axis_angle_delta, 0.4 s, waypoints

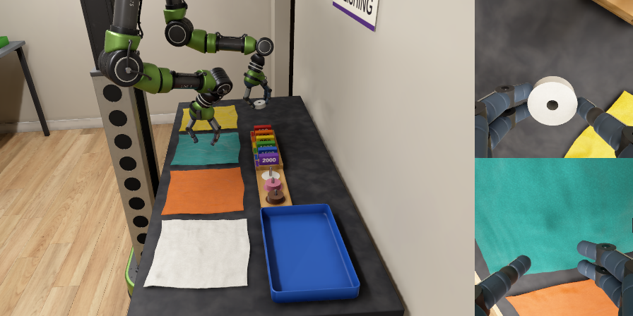R 171 -100 77, 0 0 -100, 98 -21 0, 49, tips 0 -33 145, 12 33 147, -12 33 147. L 397 170 100, 16 8 -98, -90 -40 -18, 42, tips 0 29 145, 12 -30 146, -12 -29 147. Base. Camera 274 -1376 737, 1 86 -50, 100 -4 -5

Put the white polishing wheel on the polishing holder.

right position: 0.0 0.0 0.0; gripper: 4.9; thumb: 0.0 0.0 0.0; index: 0.0 0.0 0.0; middle: 0.0 -0.1 0.0
left position: 0.7 -3.8 0.4; rotation: -0.11 0.13 -0.98 4.5; gripper: 2.7; thumb: 0.0 -1.0 -0.2; index: 0.0 0.9 -0.2; middle: 0.0 0.9 -0.2
base: 0.0 0.0 0.0
